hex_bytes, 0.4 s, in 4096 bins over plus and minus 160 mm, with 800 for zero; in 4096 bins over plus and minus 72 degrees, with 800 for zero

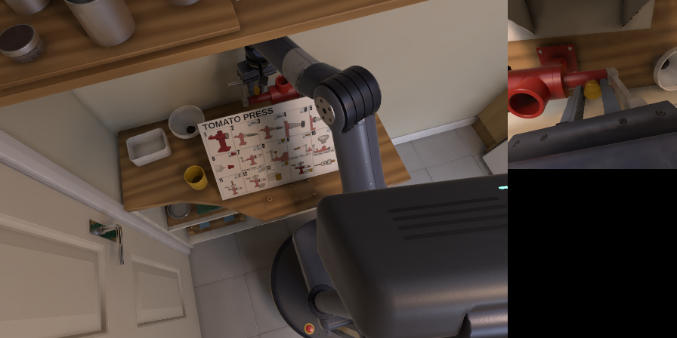R -45 765 619, -9 100 -1, -89 -9 -44, 27. Base. Camera 974, -6 91 40, 100 7 0

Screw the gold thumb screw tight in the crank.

7FA7FE801805804D9DFFF800800800
